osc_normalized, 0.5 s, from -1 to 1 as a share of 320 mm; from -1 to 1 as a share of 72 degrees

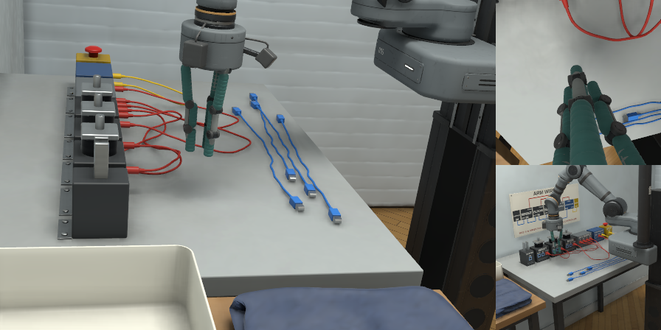R 551 198 99, 2 0 -100, 42 -91 1, 23. Base. Camera 751 1243 495, -24 -90 -37, -97 22 10

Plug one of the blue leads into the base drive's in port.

[-0.284, 0.074, 0.003, -0.003, -0.003, 0.542, 0.64, 0.000, 0.000, 0.000]
